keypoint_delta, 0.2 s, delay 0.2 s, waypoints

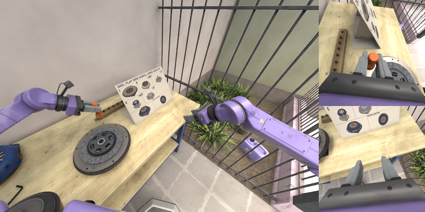R 153 391 354, -45 71 55, 77 0 63, 49. L -319 377 395, 64 61 46, 58 1 -81, 24. Base. Camera 1427, 0 68 73, 100 0 0

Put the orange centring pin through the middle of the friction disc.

R501500500498500500498500500 L521521402489499515517500477 B500500500
